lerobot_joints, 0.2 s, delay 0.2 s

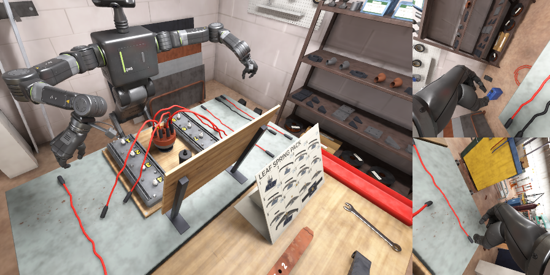R joints 100 53 -97 83 59 -112 85, 489 -457 213, -32 -12 -94, 35 -94 0, 17, tips 15 24 124, 15 69 125, 6 43 74, -10 40 66, -21 39 60. L joints 110 67 -108 89 59 -106 80, 433 546 214, -32 12 -94, -33 -94 0, 17, tips 15 -25 124, 15 -70 125, 7 -44 74, -10 -41 66, -21 -40 59. Torso joints 325. Base. Camera 1112 -420 764, -53 50 -68, 66 75 5
{"right_j1.pos": 99.9, "right_j2.pos": 53.0, "right_j3.pos": -96.9, "right_j4.pos": 82.5, "right_j5.pos": 58.8, "right_j6.pos": -111.9, "right_j7.pos": 84.7, "right_grip.pos": 17, "right_thumb_x.pos": 14.9, "right_thumb_y.pos": 24.5, "right_thumb_z.pos": 124.2, "right_index_x.pos": 14.8, "right_index_y.pos": 69.1, "right_index_z.pos": 125.1, "right_middle_x.pos": 6.4, "right_middle_y.pos": 43.5, "right_middle_z.pos": 73.8, "right_ring_x.pos": -9.6, "right_ring_y.pos": 40.1, "right_ring_z.pos": 65.7, "right_little_x.pos": -21.3, "right_little_y.pos": 38.9, "right_little_z.pos": 59.7, "left_j1.pos": 109.7, "left_j2.pos": 67.0, "left_j3.pos": -108.3, "left_j4.pos": 89.1, "left_j5.pos": 58.7, "left_j6.pos": -105.8, "left_j7.pos": 79.5, "left_grip.pos": 18, "left_thumb_x.pos": 14.8, "left_thumb_y.pos": -24.5, "left_thumb_z.pos": 124.2, "left_index_x.pos": 15.2, "left_index_y.pos": -69.5, "left_index_z.pos": 125.0, "left_middle_x.pos": 6.6, "left_middle_y.pos": -43.8, "left_middle_z.pos": 74.1, "left_ring_x.pos": -10.1, "left_ring_y.pos": -40.7, "left_ring_z.pos": 65.5, "left_little_x.pos": -21.0, "left_little_y.pos": -39.6, "left_little_z.pos": 59.4, "t1.pos": 325.4, "forward.pos": 0.0, "left.pos": 0.0, "turn_left.pos": 0.0}

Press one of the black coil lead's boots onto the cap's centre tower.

{"right_j1.pos": 99.8, "right_j2.pos": 52.2, "right_j3.pos": -97.0, "right_j4.pos": 81.7, "right_j5.pos": 58.8, "right_j6.pos": -111.9, "right_j7.pos": 84.6, "right_grip.pos": 17, "right_thumb_x.pos": 15.0, "right_thumb_y.pos": 23.9, "right_thumb_z.pos": 124.7, "right_index_x.pos": 14.6, "right_index_y.pos": 68.7, "right_index_z.pos": 125.0, "right_middle_x.pos": 6.4, "right_middle_y.pos": 43.7, "right_middle_z.pos": 74.0, "right_ring_x.pos": -9.7, "right_ring_y.pos": 40.2, "right_ring_z.pos": 65.1, "right_little_x.pos": -21.0, "right_little_y.pos": 39.3, "right_little_z.pos": 59.0, "left_j1.pos": 109.2, "left_j2.pos": 66.5, "left_j3.pos": -108.5, "left_j4.pos": 87.8, "left_j5.pos": 58.7, "left_j6.pos": -105.1, "left_j7.pos": 79.0, "left_grip.pos": 18, "left_thumb_x.pos": 14.7, "left_thumb_y.pos": -24.6, "left_thumb_z.pos": 124.2, "left_index_x.pos": 15.1, "left_index_y.pos": -69.2, "left_index_z.pos": 125.0, "left_middle_x.pos": 6.6, "left_middle_y.pos": -43.9, "left_middle_z.pos": 74.1, "left_ring_x.pos": -10.2, "left_ring_y.pos": -40.7, "left_ring_z.pos": 65.5, "left_little_x.pos": -20.7, "left_little_y.pos": -39.6, "left_little_z.pos": 59.5, "t1.pos": 325.4, "forward.pos": -68.6, "left.pos": -68.4, "turn_left.pos": 0.2}
